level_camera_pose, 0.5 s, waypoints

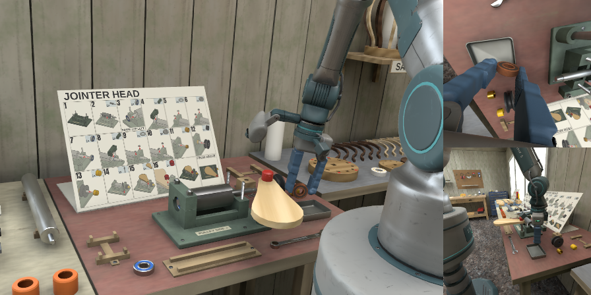R 211 411 1032, -15 99 0, -99 -15 -6, 38. Base. Camera 1283, 2 30 95, 100 -8 0
R553603508485599500401485494038 B500500500

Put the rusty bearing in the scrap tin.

R559602506486599494410485459026
